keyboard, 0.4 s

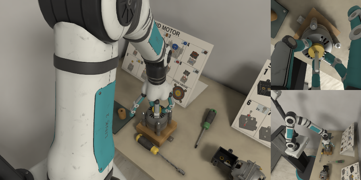R 39 669 537, 0 100 0, 54 0 -84, 39, tips 0 -27 147, 91 -29 144, 16 23 146, -16 22 147, -91 -30 144. Base. Camera 817, -4 73 69, 100 6 0

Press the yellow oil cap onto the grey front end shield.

> r6 z2 thumb 0 1 -1 index 14 -4 -10 middle 1 -1 0 little -14 -5 -10
